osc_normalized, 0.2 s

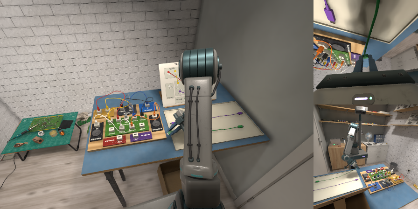R 464 -89 884, 3 65 -76, -96 -19 -20, 16. Base. Head -16 43. Camera 4 126 1551, 70 -20 -68, -28 -96 0

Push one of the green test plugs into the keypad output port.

[0.013, 0.128, 0.063, -0.141, -0.118, 0.125, 1.00, 0.000, 0.000, 0.000, 0.000, 0.000]
